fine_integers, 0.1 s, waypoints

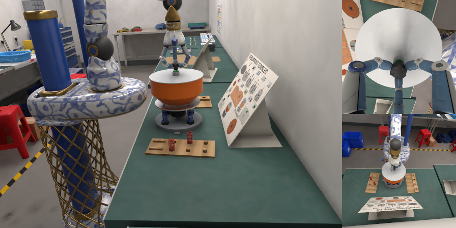R 375 -14 255, 0 -1 -100, -90 43 0, 31, tips 0 -25 132, 20 11 132, -20 10 132. Base. Camera 449 -1065 506, -9 91 -40, 100 7 -6
37518,-1364,25476,16746,-26535,67,3078,0,-2474,13179,2028,1123,13162,-1963,1046,13167,0,0,0

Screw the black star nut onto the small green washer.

37486,-1348,25066,16748,-26528,67,1619,0,-1981,12885,1202,719,12710,-1233,594,12764,38,45,-1
